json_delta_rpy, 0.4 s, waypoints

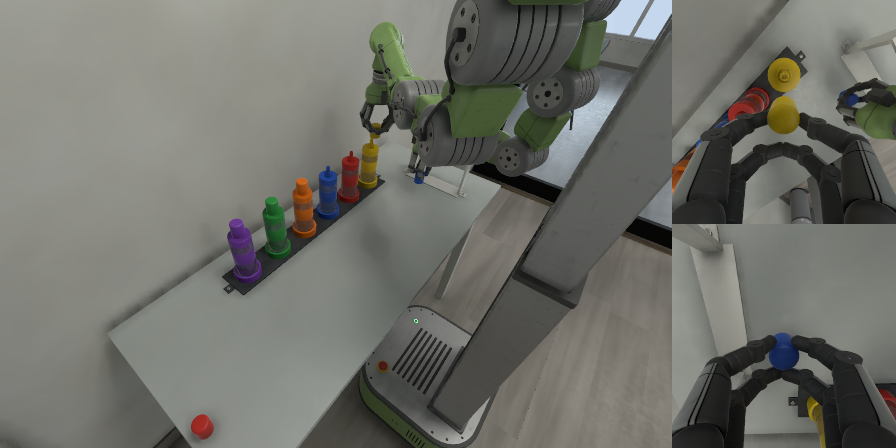R 346 -288 834, 0 0 -100, 0 100 0, 14, tips 19 -15 145, 18 16 145, -18 3 139, -18 -9 142. L 467 -160 1010, 0 0 -100, -70 -71 0, 25, tips 18 20 145, 18 -22 146, -18 -5 140, -18 3 140. Base. Camera -44 675 1507, 45 -57 -69, -77 -64 2

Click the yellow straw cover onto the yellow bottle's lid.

{"right": {"position": {"x": 0.0, "y": -0.1, "z": 0.1}, "grip": 0.00, "thumb": {"thumb_x": -1.2, "thumb_y": 8.0, "thumb_z": -3.0}, "index": {"index_x": 4.0, "index_y": -13.5, "index_z": -5.1}, "middle": {"middle_x": 2.0, "middle_y": -4.7, "middle_z": -2.7}, "ring": {"ring_x": 0.0, "ring_y": 6.4, "ring_z": -2.9}}, "left": {"position": {"x": 17.0, "y": -17.1, "z": -13.7}, "rotation": {"roll": 0.4, "pitch": -0.6, "yaw": 0.0}, "grip": 0.08, "thumb": {"thumb_x": -0.3, "thumb_y": -44.1, "thumb_z": -29.1}, "index": {"index_x": 1.5, "index_y": 59.9, "index_z": -55.0}, "middle": {"middle_x": 0.0, "middle_y": 41.9, "middle_z": -38.0}, "ring": {"ring_x": 0.0, "ring_y": -41.0, "ring_z": -38.0}}}
